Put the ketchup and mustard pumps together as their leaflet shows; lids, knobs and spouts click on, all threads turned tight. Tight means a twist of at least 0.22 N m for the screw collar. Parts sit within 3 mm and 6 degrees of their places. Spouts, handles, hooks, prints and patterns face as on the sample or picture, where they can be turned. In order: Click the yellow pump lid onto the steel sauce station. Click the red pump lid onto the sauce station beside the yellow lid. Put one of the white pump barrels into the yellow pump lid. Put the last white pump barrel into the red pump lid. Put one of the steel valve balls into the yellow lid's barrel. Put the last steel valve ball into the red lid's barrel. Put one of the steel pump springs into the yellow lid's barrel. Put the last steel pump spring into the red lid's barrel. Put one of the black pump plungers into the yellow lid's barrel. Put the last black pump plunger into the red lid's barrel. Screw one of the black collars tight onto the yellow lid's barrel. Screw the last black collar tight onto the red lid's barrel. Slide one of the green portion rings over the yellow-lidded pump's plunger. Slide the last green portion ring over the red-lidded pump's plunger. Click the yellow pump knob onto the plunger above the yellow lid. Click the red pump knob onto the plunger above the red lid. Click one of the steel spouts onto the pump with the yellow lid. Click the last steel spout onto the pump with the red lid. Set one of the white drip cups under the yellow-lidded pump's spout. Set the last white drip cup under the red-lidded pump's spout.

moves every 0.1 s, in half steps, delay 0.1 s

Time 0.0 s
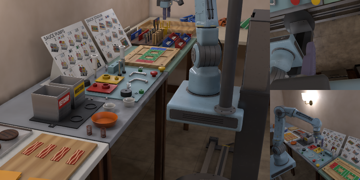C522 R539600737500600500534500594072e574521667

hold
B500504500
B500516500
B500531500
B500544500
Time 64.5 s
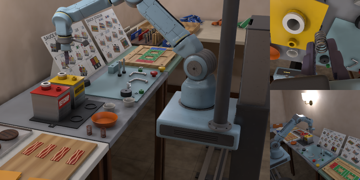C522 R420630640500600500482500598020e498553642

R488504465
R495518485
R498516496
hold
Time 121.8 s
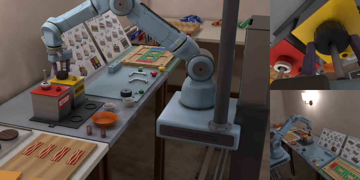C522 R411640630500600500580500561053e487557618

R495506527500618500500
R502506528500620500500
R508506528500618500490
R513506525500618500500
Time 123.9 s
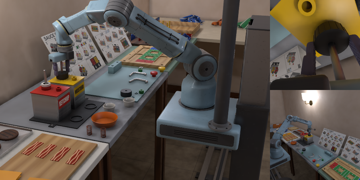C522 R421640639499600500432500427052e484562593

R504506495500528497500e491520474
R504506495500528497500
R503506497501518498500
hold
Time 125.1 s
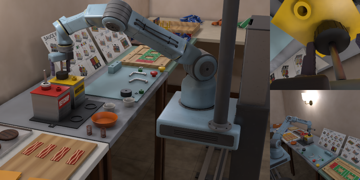C522 R422640639500600500421500439063e482566588

R506494502e499502492
R507486501e502502486
R508482491500496500500e506496484
R518484479500486500500e518482479
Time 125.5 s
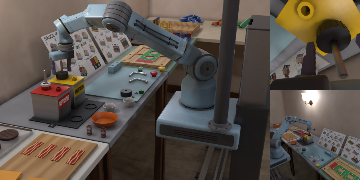C522 R423638638500600500421500439063e483566587

R533490471500474500506
R548502484500462500500
R560512504500450500500
R574524525500436500500
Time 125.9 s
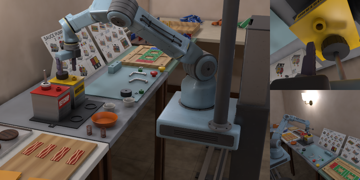C522 R431637635500600500437500422069e488560583

R583530538500424500500
R590534543500418500500
R591536545500416500500
R591536545500416500500
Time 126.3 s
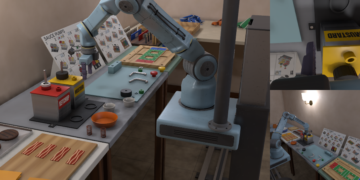C522 R450644643500600500489500401069e495549591

R593536546500414500500
R591536545500418500500
R590536543500426500500
R585534542500452500500
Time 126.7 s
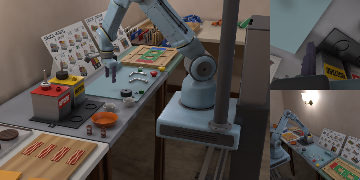C522 R469652652500600500549500413069e502541606

R575534539500480500500
R547532525
R524526513
R507516504
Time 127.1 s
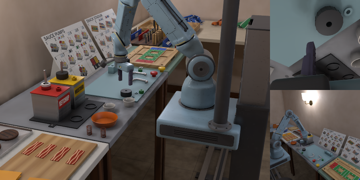C522 R483659659500600500562500421069e506539618

hold
hold
R500500500
R500502500
R502512501
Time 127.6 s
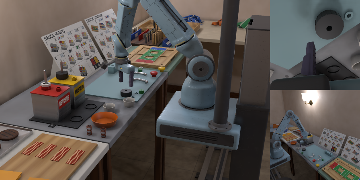C522 R483660660500600500562500421069e505540620

R502526501
R503538503
R504544501
R503538500
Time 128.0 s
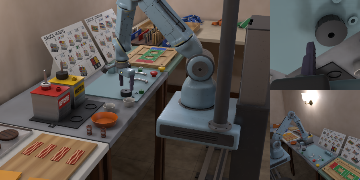C522 R484666660500600500561500421069e502543623

R501524498500500500481
R501512498
R500504500
hold
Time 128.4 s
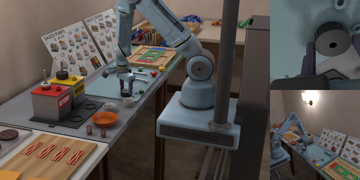C522 R485671660500600500562500421054e499546627

R498496499500500500494
R500480500500498500500
R498462499500492500500
R497444497500470500500
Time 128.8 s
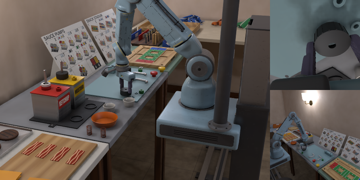C522 R484668660500600500563500422053e500545625

R492432493500444500500
R490432494500428500500
R485440490500420500500
R479444487500416500500
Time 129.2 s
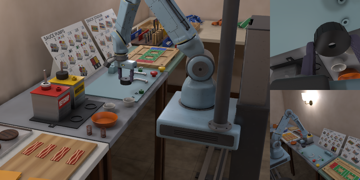C522 R482654658500600500590500456053e509537621

R475444483502412501500
R469446478502408501500
R466448475500406500500
R460452473500408500500
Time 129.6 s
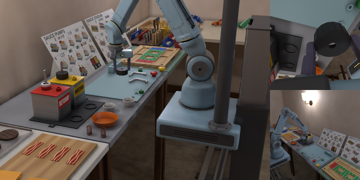C522 R476642654500600500597500522053e519531619

R455456472500406500500
R451462468500404500500
R449466467502406501500
R448468463502404501500
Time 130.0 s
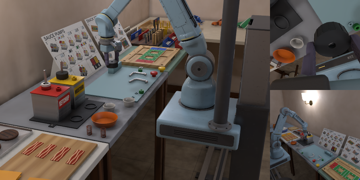C522 R466633647500600500559500581053e522529619

R448472463500404500500
R446476464500406500500
R444478464500406500500
R445480463500404500500
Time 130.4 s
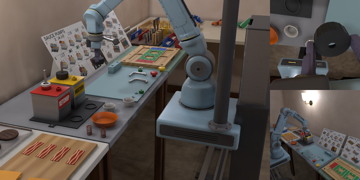C522 R455627639500600500491500600053e521530620

R445484463500404500500
R443484461500404500500
R443484461500404500500
R443486461500404500500
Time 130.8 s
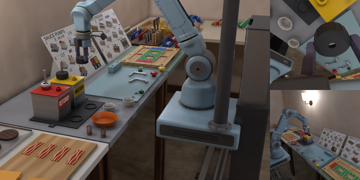C522 R442623631500600500427500569053e515533622

R443486461500404500500
R443486461500404500500
R443484461498406499500
R442484463498406499500
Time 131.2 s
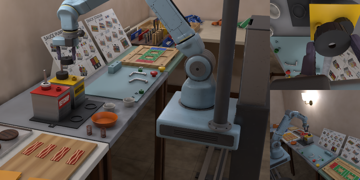C522 R430620622500600500400500503053e508538624

R442486463499404502500
R443486461499406502500
R443484461500412500500
R445490463500432500500
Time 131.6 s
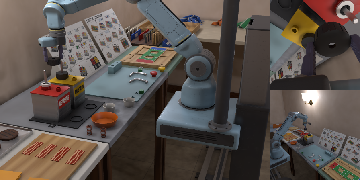C522 R418617614500600500422500438053e498546625

R452496467500456500500
R470508479500478500500
R488520492
R497514500
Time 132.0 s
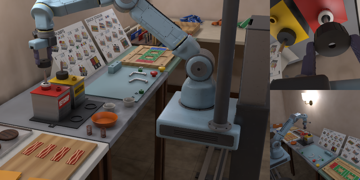C522 R409617608500600500443500418053e490555622

hold
hold
hold
R502510501
R502522501
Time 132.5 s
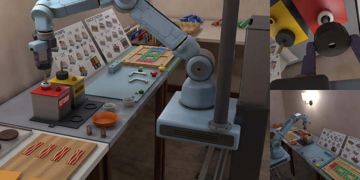C522 R409619608500600500442500418053e489555622

R500526500
R500528500
R500528500
R500532500
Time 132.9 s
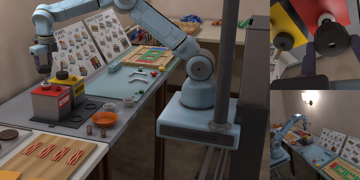C522 R409624608500600500442500418053e488556623

R498540499
R498546499
R500546500
R500538500
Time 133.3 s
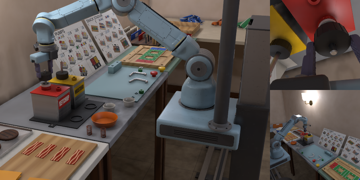C522 R409632608500600500442500418053e487559624

R500530500
R500522500500504500500
R504510495500528500500
R509506492500556500500
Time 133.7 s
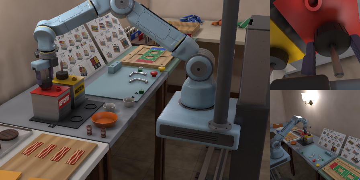C522 R409639608500600499441499419053e485561624

R509506487500580500500
R510506482500594500500
R507506480500600500500
R503506479500604500500
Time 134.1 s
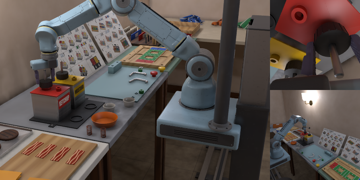C522 R411639605500600499408499460053e487558620

R498506477500608500500
R494506476500610500500
R490506478500612500500
R484506481500614500500
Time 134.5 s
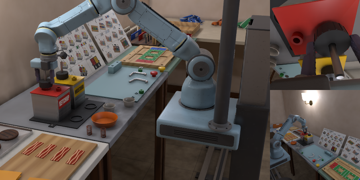C522 R411639600499600500407500537053e487557612

R482506484500616500500
R478506489500618500500
R477506493498618499500
R477506499498616499500
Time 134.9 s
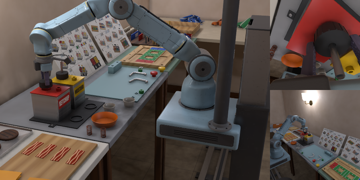C522 R407639596499600500466500594053e485559603

R478506504498616499500
R479506509498616499500
R481506513498618499500
R486506517498618499500
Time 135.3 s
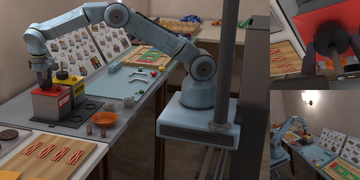C522 R402639597500600501549499587053e481565597

R490506521500616500500
R494506522500616500500
R502506523497618500500
R507506522497618500500
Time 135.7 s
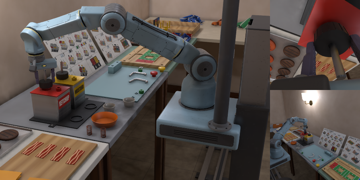C522 R399639602500600501598500521053e479570595

R511506520500618500500
R517506517500616500500
R521506513498614499500
R523506510498616499500
